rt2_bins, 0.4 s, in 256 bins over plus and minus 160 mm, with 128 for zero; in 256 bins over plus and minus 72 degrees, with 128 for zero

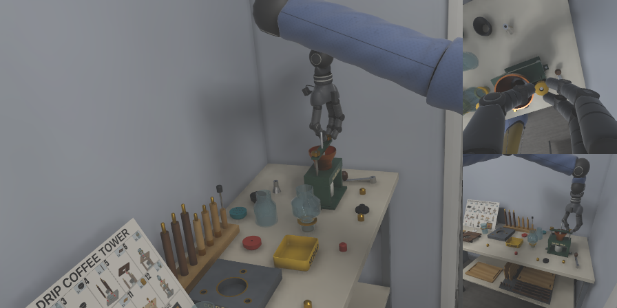R 372 -967 988, -1 0 -100, -71 -70 1, 16, tips 0 -20 176, 15 20 179, -15 17 178. Base. Camera 506 687 1620, 11 -92 -37, -99 -6 -13

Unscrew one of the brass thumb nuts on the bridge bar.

0 129 127 129 127 128 99 216 128 120 130 128 138 130 128 135 130 128 128 128
